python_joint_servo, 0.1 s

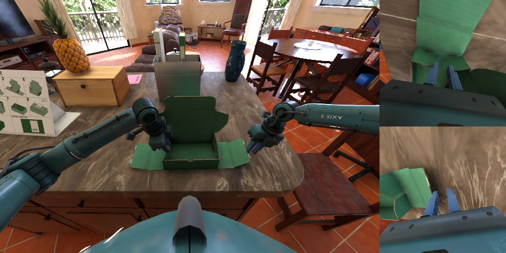R joints 95 53 -118 93 -74 58 -149, 472 -257 35, -1 25 -97, 2 -97 -25, 22. L joints 54 31 -60 104 58 -91 153, 470 90 64, 17 -17 -97, 99 6 16, 22. Torso joints 495. Base. Head 0 43. Camera 110 0 509, 73 0 -68, 0 -100 0
right.servo_j([1.656, 0.926, -2.061, 1.628, -1.299, 1.007, -2.596])
right.gripper.move(0.022)
left.servo_j([0.945, 0.539, -1.053, 1.807, 1.019, -1.592, 2.673])
left.gripper.move(0.022)
torso.move(0.495)
base.move(0.000, 0.000, 0.000)
head.move(-0.001, 0.752)

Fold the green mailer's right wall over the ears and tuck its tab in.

right.servo_j([1.605, 0.958, -1.991, 1.600, -1.168, 0.990, -2.715])
left.servo_j([0.933, 0.536, -1.067, 1.795, 1.007, -1.582, 2.669])
left.gripper.move(0.023)
head.move(0.001, 0.751)
